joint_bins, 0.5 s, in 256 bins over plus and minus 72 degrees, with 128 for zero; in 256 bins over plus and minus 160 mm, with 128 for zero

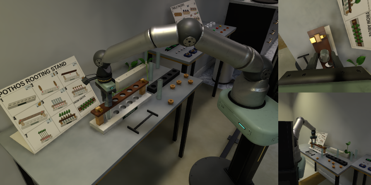R joints 2 57 -28 66 26 62 129, 671 -192 907, 0 -1 -100, 35 -94 0, 42. Torso joints 538. Camera 762 638 1523, -24 -79 -57, -96 29 0

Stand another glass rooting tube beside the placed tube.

128 119 125 122 125 142 130 96 128
